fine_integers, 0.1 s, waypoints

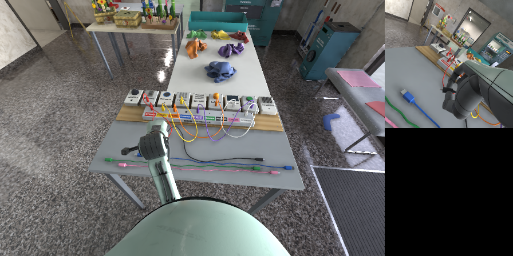R 511 217 73, 18 9 -98, 96 21 20, 0, tips 21 41 129, 27 67 131, 8 54 75, -13 52 68. Base. Camera 106 9 678, 63 7 -77, 11 -99 0
51053,21673,7314,19003,23703,2806,37,2120,4119,12855,2748,6729,13072,827,5402,7548,-1343,5219,6763,0,0,0

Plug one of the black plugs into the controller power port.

51787,14479,8439,17181,23245,1507,57,2421,5700,12032,2734,5305,12208,825,5352,7623,-1341,5161,6753,-21,0,-5
